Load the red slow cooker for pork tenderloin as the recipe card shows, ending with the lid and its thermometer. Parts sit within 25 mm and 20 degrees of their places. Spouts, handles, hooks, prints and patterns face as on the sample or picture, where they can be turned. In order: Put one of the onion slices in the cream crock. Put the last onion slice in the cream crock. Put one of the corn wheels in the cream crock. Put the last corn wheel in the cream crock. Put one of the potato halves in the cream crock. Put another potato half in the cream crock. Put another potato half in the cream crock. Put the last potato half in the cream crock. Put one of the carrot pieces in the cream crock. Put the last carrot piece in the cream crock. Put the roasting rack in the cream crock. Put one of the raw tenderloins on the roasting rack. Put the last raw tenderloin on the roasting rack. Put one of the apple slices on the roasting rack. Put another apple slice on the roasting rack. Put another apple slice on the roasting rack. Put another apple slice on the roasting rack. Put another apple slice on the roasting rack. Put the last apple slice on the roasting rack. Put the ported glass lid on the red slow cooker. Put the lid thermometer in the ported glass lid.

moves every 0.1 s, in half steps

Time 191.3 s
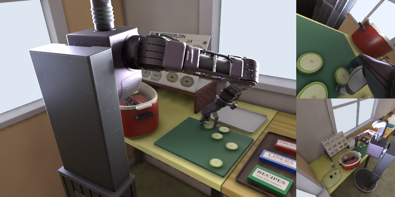C526 R560655485500600500400500507027t513512605i512567605m505536562r492534555l482533549e574574433

Rt501512499i502487499
Rt500513498i501486498m500500497
Rm500500497r500500498l501500498
Rt501512498r500500498
Rm500500497r500500498l500500498
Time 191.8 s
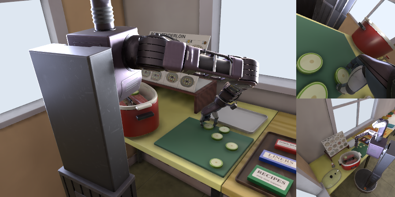C526 R560655484500600500400500507025t512514604i512566605m505537557r492533551l483533546e574574433

hold
Rm500500498r500500498l500500498
R496488500m500500498r500501498
R489468505e509476495
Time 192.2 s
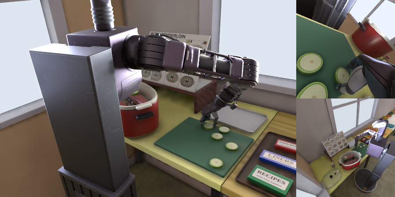C526 R560655484500600500400500507025t513514604i512566605m505537555r492533549l482533544e574573433

R473444513
R451426524m500501499r500501499l500501499
R432420533
R418422541
